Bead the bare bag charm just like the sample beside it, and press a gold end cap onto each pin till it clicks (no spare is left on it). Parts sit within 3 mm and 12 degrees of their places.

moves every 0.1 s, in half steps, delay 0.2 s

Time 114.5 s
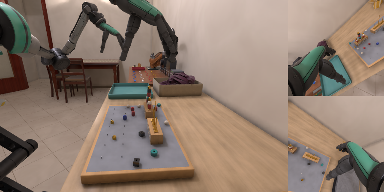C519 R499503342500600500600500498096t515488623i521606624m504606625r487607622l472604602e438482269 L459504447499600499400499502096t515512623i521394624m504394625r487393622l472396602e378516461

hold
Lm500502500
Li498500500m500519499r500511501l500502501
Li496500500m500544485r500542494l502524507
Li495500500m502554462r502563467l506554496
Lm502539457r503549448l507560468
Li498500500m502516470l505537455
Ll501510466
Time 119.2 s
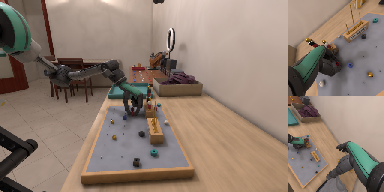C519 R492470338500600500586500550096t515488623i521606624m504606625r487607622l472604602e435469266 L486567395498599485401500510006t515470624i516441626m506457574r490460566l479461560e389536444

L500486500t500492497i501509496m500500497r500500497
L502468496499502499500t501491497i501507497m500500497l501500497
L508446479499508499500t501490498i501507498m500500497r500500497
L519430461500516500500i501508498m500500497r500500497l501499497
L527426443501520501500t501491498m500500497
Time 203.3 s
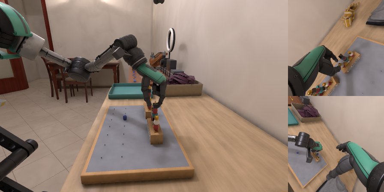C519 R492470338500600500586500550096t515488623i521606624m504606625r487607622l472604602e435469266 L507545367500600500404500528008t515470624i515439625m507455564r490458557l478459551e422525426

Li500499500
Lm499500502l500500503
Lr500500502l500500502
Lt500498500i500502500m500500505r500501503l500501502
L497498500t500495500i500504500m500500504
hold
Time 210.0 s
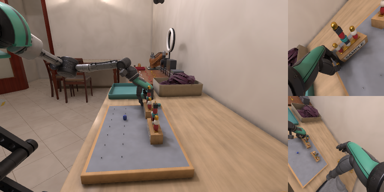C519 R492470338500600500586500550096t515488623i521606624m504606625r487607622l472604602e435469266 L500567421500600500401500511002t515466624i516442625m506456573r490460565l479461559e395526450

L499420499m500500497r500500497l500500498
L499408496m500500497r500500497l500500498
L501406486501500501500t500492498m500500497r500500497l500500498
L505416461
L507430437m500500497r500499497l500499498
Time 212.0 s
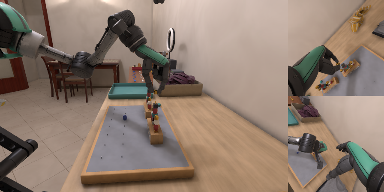C519 R492470338500600500586500550096t515488623i521606624m504606625r487607622l472604602e435469266 L507531359500600500401500511002t515465624i516443625m507455562r490458556l478458551e430519418

hold
hold
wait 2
L499506499
L499514499
L499518499
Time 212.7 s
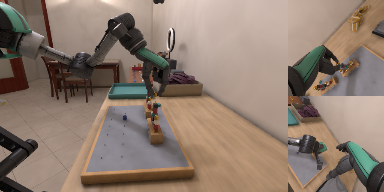C519 R492470338500600500586500550096t515488623i521606624m504606625r487607622l472604602e435469266 L507533359500600500401500511002t515465624i516443625m507455562r490458556l478458551e429520418

L499516499
L499514499
L500514500
hold
hold
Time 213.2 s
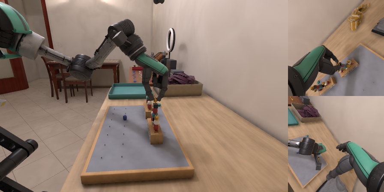C519 R492470338500600500586500550096t515488623i521606624m504606625r487607622l472604602e435469266 L507537358500600500401500511002t515465624i516443625m507455562r490458556l478458551e428521418

hold
hold
L500500500t501496499i501504499
L500502500t500501500i500501500
Li500499500
L500498500t500501500i500498500
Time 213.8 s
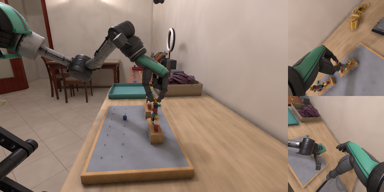C519 R492470338500600500586500550096t515488623i521606624m504606625r487607622l472604602e435469266 L507538358500600500401500511002t515466624i516442625m507455562r490458556l478458551e428522418

L500492500t500502500i500498500
L500484500t500503500i499497500
L499482499i499497500m500500502r500501501l500501501
L499486499r500503503l500500503
Lm500501507r500501506l500501504
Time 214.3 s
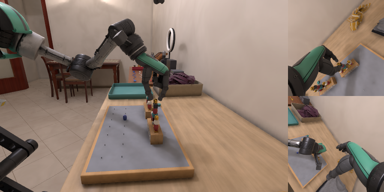C519 R492470338500600500586500550096t515488623i521606624m504606625r487607622l472604602e435469266 L507535358500600500401500511008t515470624i515438626m507455563r490458556l478458551e429521418

Li500499500m500501504r500501505
Lm500501507l501502505
L499498501m499500505r500500502l501502503
Lm499500505r500500502l501501503
Lr500500502
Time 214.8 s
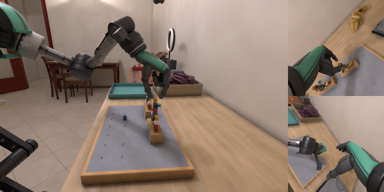C519 R492470338500600500586500550096t515488623i521606624m504606625r487607622l472604602e435469266 L507535358500600500401500511008t515470624i515436626m507457571r490460562l478460557e429521418

Lt500497500i500504500r500500503
L500498503t500495500i500506500m500500501l500500501
L501498504t500495500i500506500
L500498503t500495500i501506500
Lt500495500i501506500
Lt500495500i501506500
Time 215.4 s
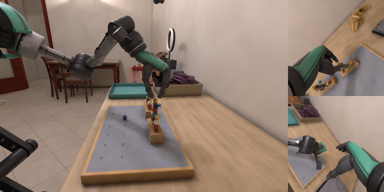C519 R492470338500600500586500550096t515488623i521606624m504606625r487607622l472604602e435469266 L507534359500600500401500511002t515466624i516442626m506457574r490460566l479461560e429521418

Lt500495500
L500504500t500498500i500503499
L500508500t501494498i501507498m500500499r500500499l500500499
L499512501t501495498i501504498m500500497r500500497l500500498
L499514501i501503499
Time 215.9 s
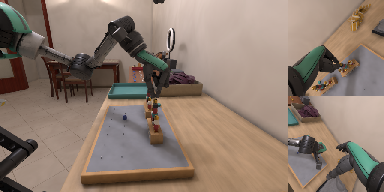C519 R492470338500600500586500550096t515488623i521606624m504606625r487607622l472604602e435469266 L507535359500600500401500511000t515461625i517449626m506457574r490460566l479461560e429521418

L499518501t501491497i501508497m500500498r500499498l500500498
L499526501i501509497m500500498r500499498
L499532501l500499498
L500538503m500500498
L500540503r500500499
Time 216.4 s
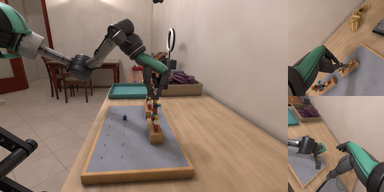C519 R492470338500600500586500550096t515488623i521606624m504606625r487607622l472604602e435469266 L507536359502600500401502511000t515460624i517450625m506457571r490459563l478461557e428522419

L500540503
L500530503
L501520501
L501518501
hold
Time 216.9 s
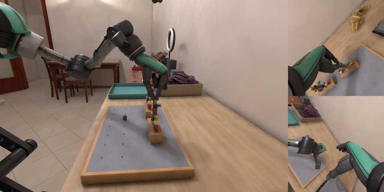C519 R491470338500600500586500550096t515488623i521606624m504606625r487607622l472604602e435469266 L507536359502600499401502511000t514461624i517450625m506457569r490459561l478460556e428522419

hold
L497504500
L500490500t501500499i500498500m500500501r500500501l501500501
L501480499t500517501i498480502m500500503r500500502l500500502
L497468503t500529501i497465501m500500505r500501503
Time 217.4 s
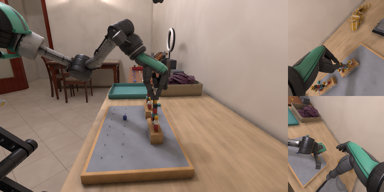C519 R492470338500600500586500550096t515488623i521606624m504606625r487607622l472604602e435469266 L507536359501600500401501511000t514461624i517450625m506457569r490459561l478460556e428522418

L480460513t500527500i499472500m500500503r500501503l500500502
L462454529500498500500i500484498m500500502r500500502e493486531
L444458546500496500500r500500502e484492547
L434464555501496501500l500501501
L432478554500496503500
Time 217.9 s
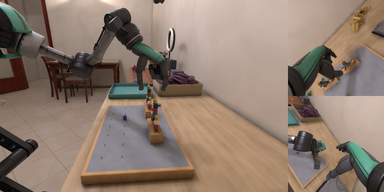C519 R492470338500600500586500550096t515488623i521606624m504606625r487607622l472604602e435469266 L502526363501600500400501510038t515490625i515417626m506457574r490460565l478460558e427519424

L440484550
L453494537501498501500
L468502524501498501500
L482508513
L493508507
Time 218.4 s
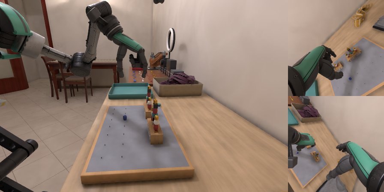C519 R492470338500600500586500550096t515488623i521606624m504606625r487607622l472604602e435469266 L487521375500600500400500507040t515491624i515415625m506457574r490460566l478461559e420520434

hold
L499502501
hold
hold
hold
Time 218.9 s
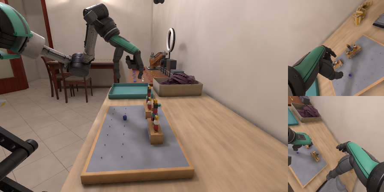C519 R492470338500600500586500550096t515488623i521606624m504606625r487607622l472604602e435469266 L485523377500600500400500506040t515491624i515415625m506457574r490460566l478461559e418521436

hold
hold
hold
hold
hold
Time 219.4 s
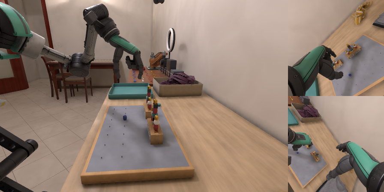C519 R492470338500600500586500550096t515488623i521606624m504606625r487607622l472604602e435469266 L485523377500600500400500506040t515491624i515415625m506457574r490460566l478461559e418521436

done
